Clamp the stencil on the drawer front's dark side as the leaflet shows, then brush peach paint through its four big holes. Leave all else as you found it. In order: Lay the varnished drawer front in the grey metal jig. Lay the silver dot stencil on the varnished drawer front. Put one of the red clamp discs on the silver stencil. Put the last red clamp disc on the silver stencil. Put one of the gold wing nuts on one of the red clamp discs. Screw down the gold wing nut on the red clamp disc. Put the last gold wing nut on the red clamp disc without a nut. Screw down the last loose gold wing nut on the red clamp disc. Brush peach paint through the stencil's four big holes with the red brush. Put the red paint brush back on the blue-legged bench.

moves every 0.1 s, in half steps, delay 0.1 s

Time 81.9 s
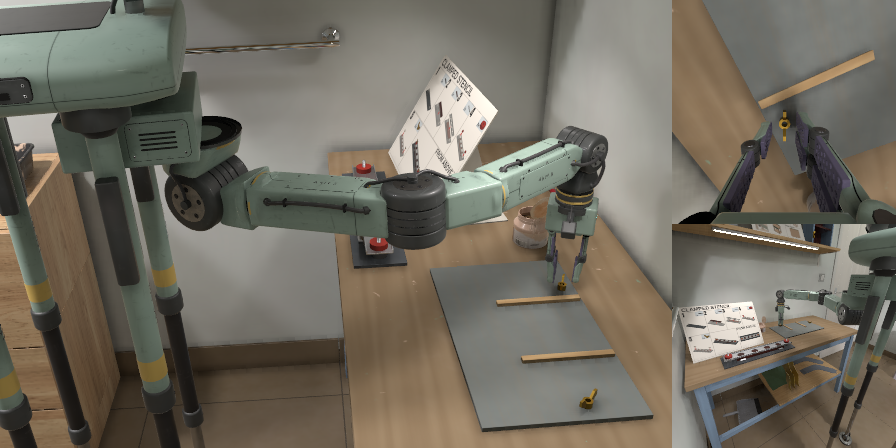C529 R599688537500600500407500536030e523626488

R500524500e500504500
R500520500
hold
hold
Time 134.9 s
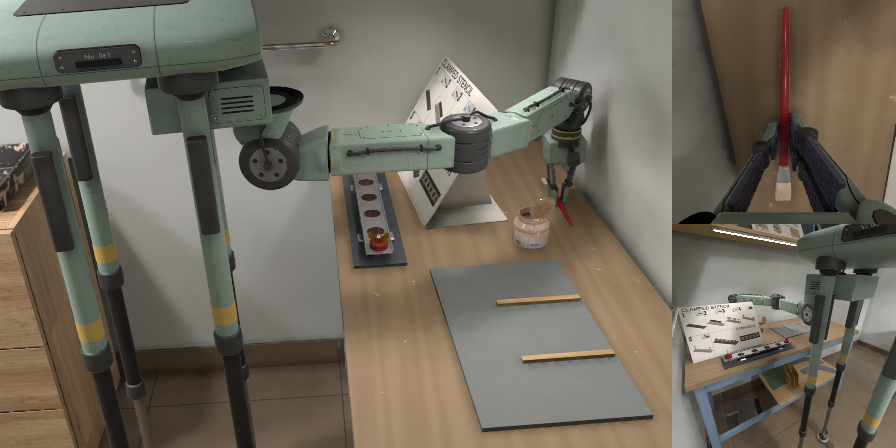C529 R622695628500600500400500502013e555633567

hold
hold
hold
R500498500
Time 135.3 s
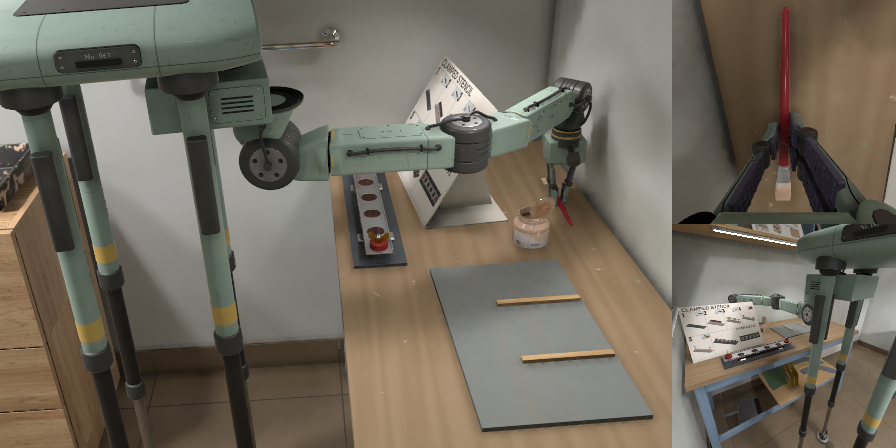C529 R622695628500600500400500502012e555633567

R498488499
R495472496
R491448495
R489434495e500464485
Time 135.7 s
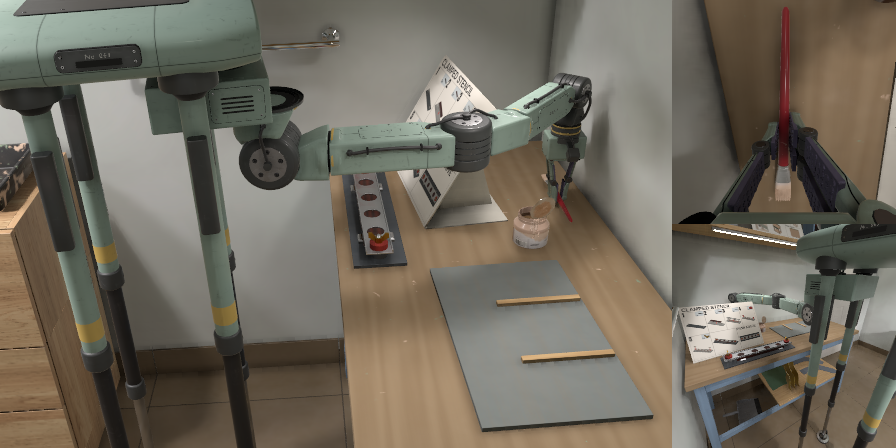C529 R621689627500600500400500502012e555631565

R489442495e497462487
R492460498e498476493
R496484499
hold
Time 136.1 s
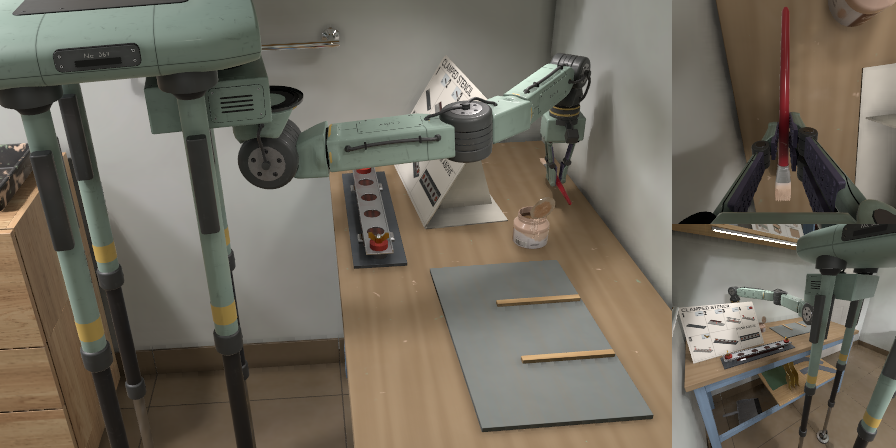C529 R620680627500600500400500502012e555625564

hold
R500500500
hold
Re499492498
Re498480499
Re496472499
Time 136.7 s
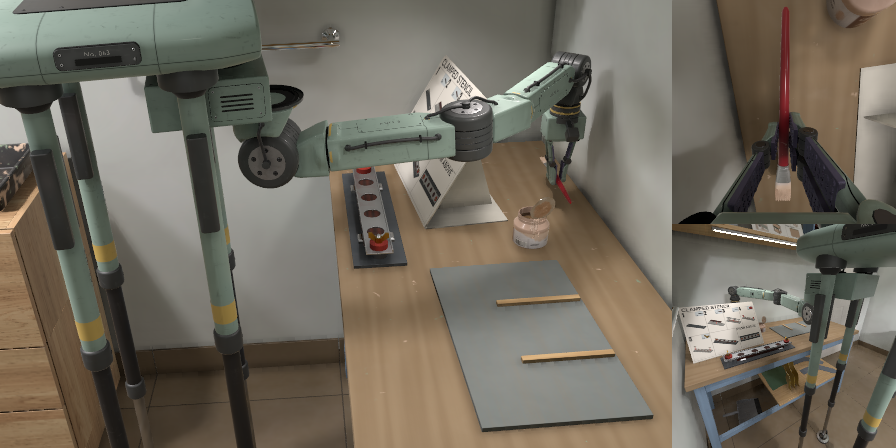C529 R620680627500600500400500502012e555624564

R497490503496494499500
R496478507492482498500
R492466512488472497500
R492460512487466496500
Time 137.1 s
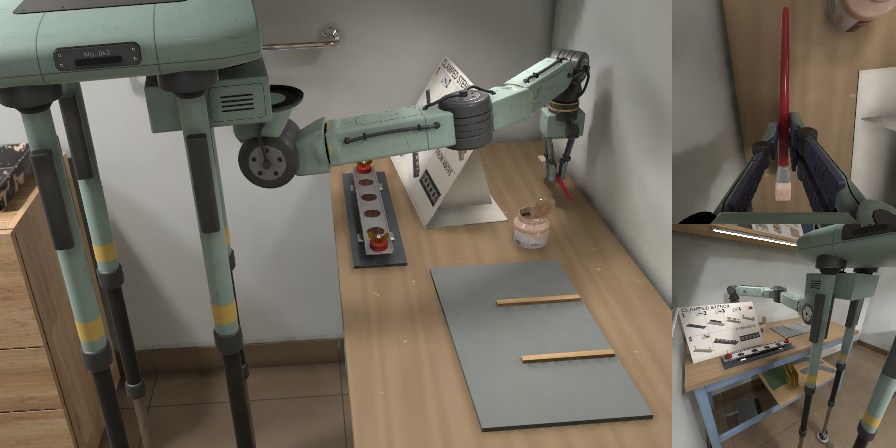C529 R619677628501600496400501493012e554619566

R491456512485464496500
R491458512483464495500e493466527
R492458508483464493500
R489458501485464494500
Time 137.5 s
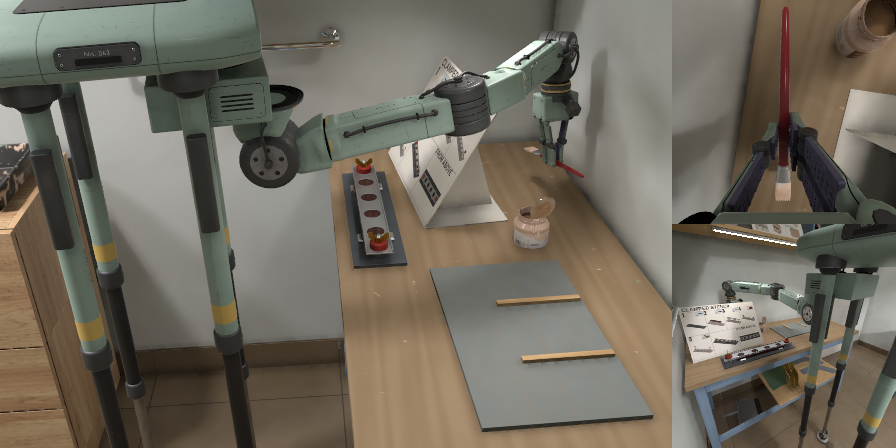C529 R617668630507599486405502468012e553613571

R491460489486466492500
R491460481485468488500
R488460474485468486500
R489460466483468485500
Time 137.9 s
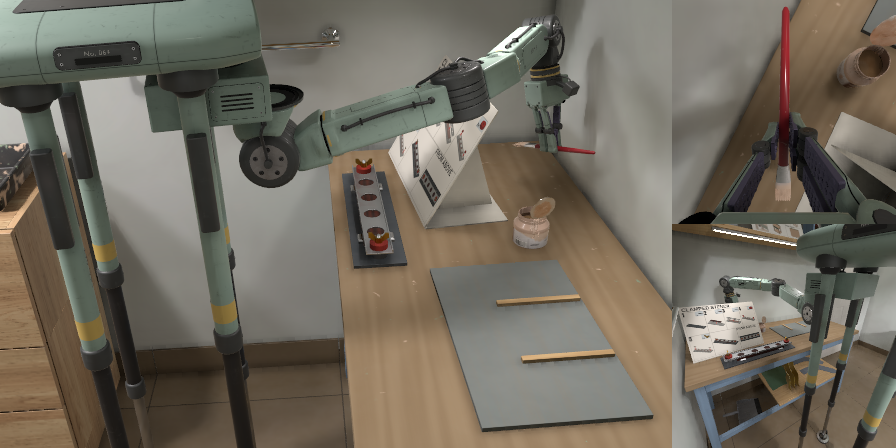C529 R615660628519596479417504445012e552606565

R489462456484470483500
R489464449486470482500
R488462445487470480500
R488462445487470480500e468450429
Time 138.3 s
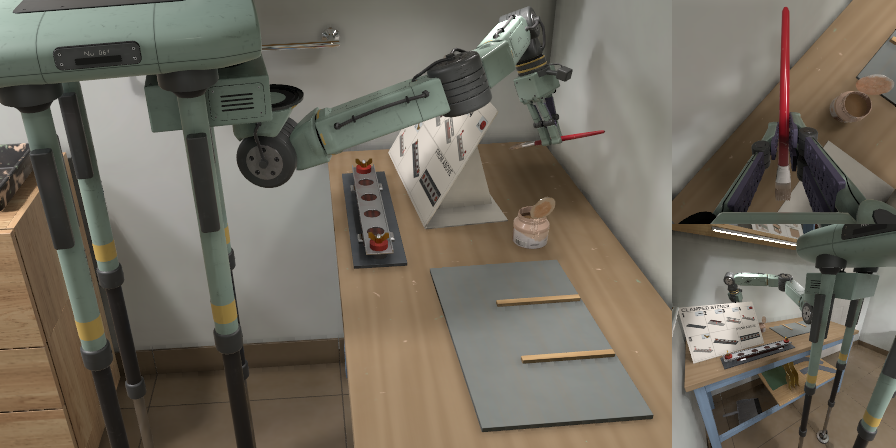C529 R613652618537589475432508427012e548598551

R489464443485470479500e459448429
R489464443485472479500e458456428
R488466445487472480500e456464426
R490466447489470480500
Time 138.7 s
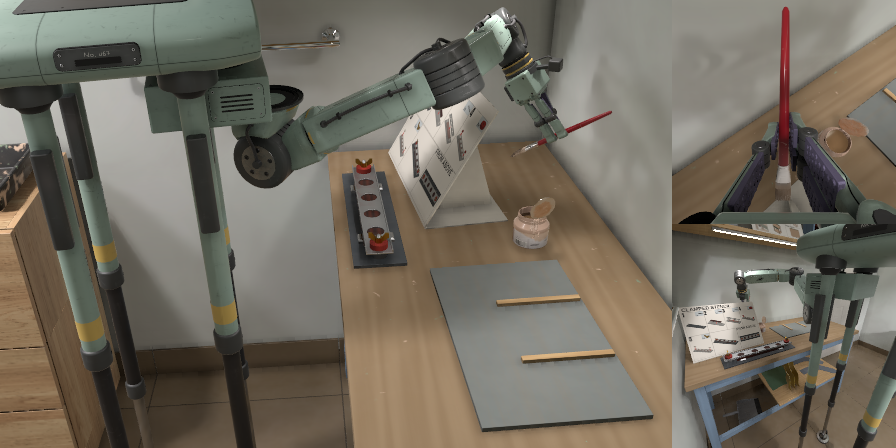C529 R610644606556579477451509413012e539588535

R489470451489470480500
R490470454489468478500
R490476460491470481500
R491478464493468481500
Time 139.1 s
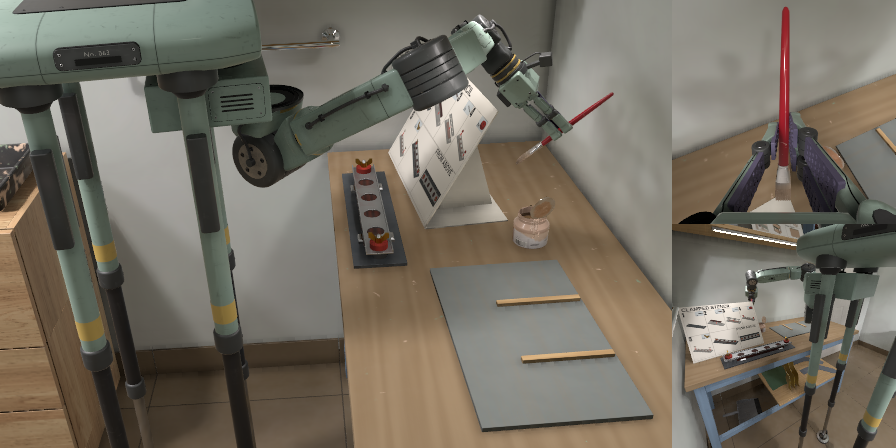C529 R608638596572568485473507404012e529585520

R492480469495468482500e445500429
R491484471497466482500e442508430
R490488475497466482500
R491492481499466481500
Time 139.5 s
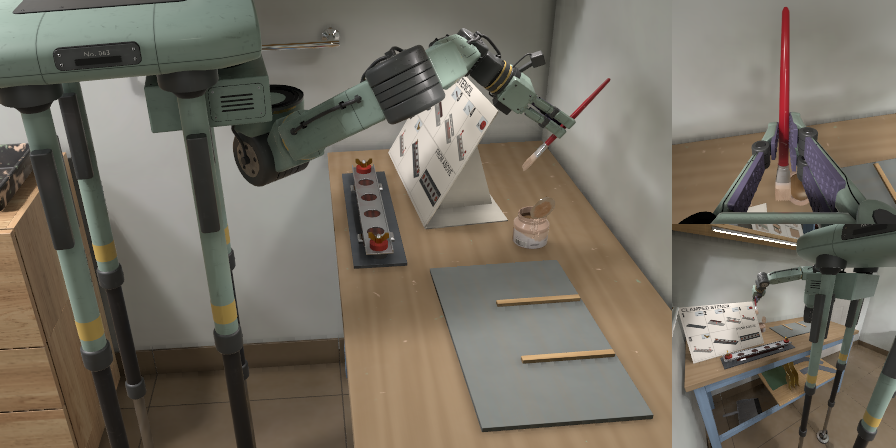C529 R606634590582557501498505400012e518586505

R491494487501466482500
R492496490500464484500
R493500494502464486500
R492504498504464487500
